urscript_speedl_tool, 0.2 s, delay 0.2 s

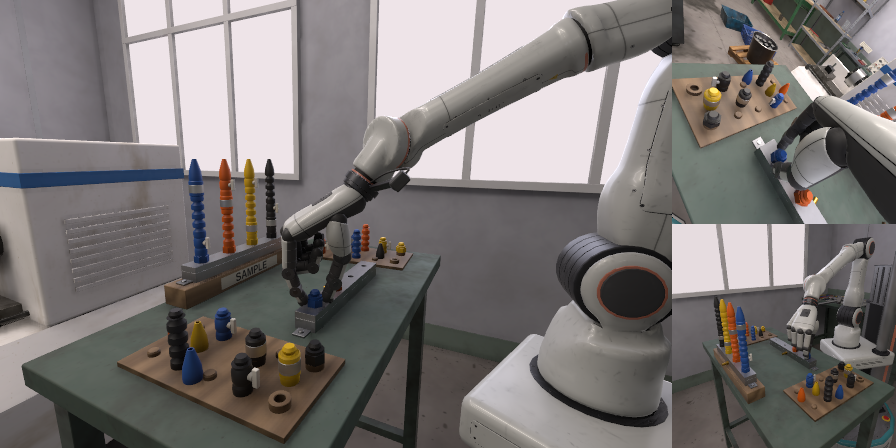R -36 234 538, 0 100 0, -100 0 -7, 9, tips 17 44 177, 25 86 178, 10 62 99, -14 58 89, -31 58 79. Base. Camera 1108, 0 20 98, 100 -1 0

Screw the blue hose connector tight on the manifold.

speedl(in_tool([0.000, 0.000, 0.000, 0.00, 0.00, 0.00]), a=5)
rq_move(228)
set_thumb([-0.005, -0.023, -0.004])
set_index([0.004, 0.018, -0.004])
set_middle([0.000, 0.000, 0.000])
set_ring([0.000, 0.000, 0.000])
set_little([0.000, 0.000, 0.000])
set_base([0.000, 0.000, 0.00])
